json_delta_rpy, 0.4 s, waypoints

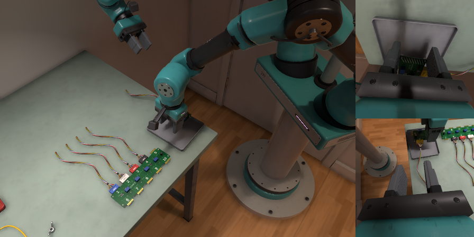R 672 -205 215, -32 78 -53, 86 47 18, 34. L 652 30 62, 3 0 -100, 48 -87 2, 51. Camera 826 584 799, -21 -59 -78, -94 34 0

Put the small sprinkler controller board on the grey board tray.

{"right": {"position": {"x": -0.5, "y": 0.2, "z": -0.5}, "rotation": {"roll": 0.0, "pitch": 0.0, "yaw": 0.1}}, "left": {"position": {"x": -4.4, "y": 4.8, "z": -17.0}, "rotation": {"roll": 0.8, "pitch": 2.1, "yaw": 0.1}, "grip": 0.43}}
